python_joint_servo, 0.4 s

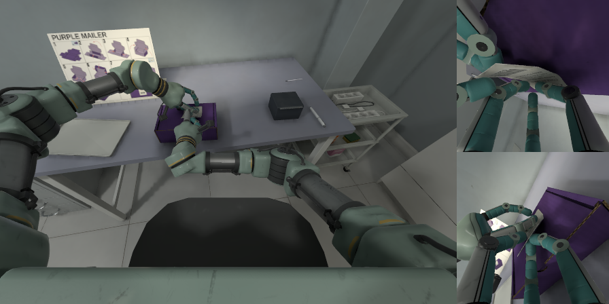R joints 57 -5 -87 91 17 -109 -61, 583 144 845, 97 8 -25, -24 -2 -97, 6, tips 0 -21 145, 6 -1 145, -6 -1 145. L joints 84 38 -92 76 -89 55 103, 662 141 842, 33 -55 -76, 14 83 -54, 13, tips 0 13 145, 12 -8 146, -13 -8 147. Torso joints 262. Base. Head 0 53. Camera 97 1 1289, 60 0 -80, 0 -100 0
right.servo_j([0.995, -0.086, -1.515, 1.590, 0.288, -1.910, -1.060])
right.gripper.move(0.006)
right.move_thumb(0.000, -0.021, 0.145)
right.move_index(0.006, -0.001, 0.145)
right.move_middle(-0.006, -0.001, 0.145)
left.servo_j([1.472, 0.660, -1.603, 1.322, -1.558, 0.953, 1.805])
left.gripper.move(0.013)
left.move_thumb(0.000, 0.013, 0.145)
left.move_index(0.012, -0.008, 0.146)
left.move_middle(-0.013, -0.008, 0.147)
torso.move(0.262)
base.move(0.000, 0.000, 0.000)
head.move(0.000, 0.925)

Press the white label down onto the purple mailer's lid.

right.servo_j([0.984, -0.086, -1.512, 1.605, 0.287, -1.930, -1.060])
right.gripper.move(0.008)
right.move_thumb(0.000, -0.027, 0.147)
right.move_index(-0.005, -0.003, 0.140)
right.move_middle(0.004, -0.002, 0.140)
left.servo_j([1.460, 0.655, -1.609, 1.311, -1.560, 0.951, 1.799])
left.gripper.move(0.029)
left.move_thumb(0.000, 0.036, 0.152)
left.move_index(0.014, -0.009, 0.147)
left.move_middle(-0.013, -0.007, 0.147)
